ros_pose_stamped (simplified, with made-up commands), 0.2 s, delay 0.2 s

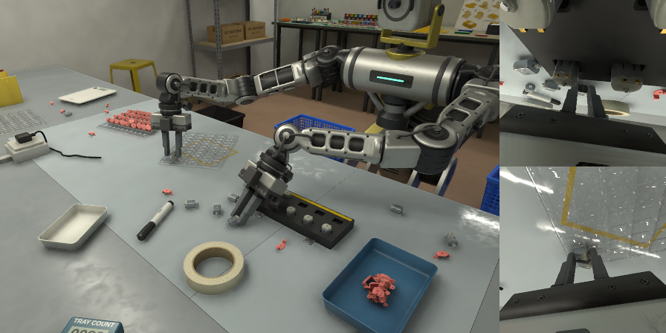R 520 -472 23, 15 9 -98, -50 86 0, 27. L 610 -95 16, 62 -17 -77, 26 97 0, 18. Base. Camera 1046 352 486, -64 -60 -48, -68 73 -2
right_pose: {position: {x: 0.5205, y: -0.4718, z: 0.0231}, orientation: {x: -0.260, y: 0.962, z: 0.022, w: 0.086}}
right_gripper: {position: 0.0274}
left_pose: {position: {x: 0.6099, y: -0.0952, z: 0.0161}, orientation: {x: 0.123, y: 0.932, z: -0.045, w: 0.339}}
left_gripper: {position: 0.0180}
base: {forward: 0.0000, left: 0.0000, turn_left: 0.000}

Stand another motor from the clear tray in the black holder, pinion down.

right_pose: {position: {x: 0.5201, y: -0.4700, z: 0.0444}, orientation: {x: -0.261, y: 0.961, z: 0.023, w: 0.084}}
right_gripper: {position: 0.0000}
left_pose: {position: {x: 0.6101, y: -0.0956, z: 0.0379}, orientation: {x: 0.124, y: 0.932, z: -0.045, w: 0.339}}
left_gripper: {position: 0.0003}
base: {forward: -0.0001, left: 0.0000, turn_left: 0.000}
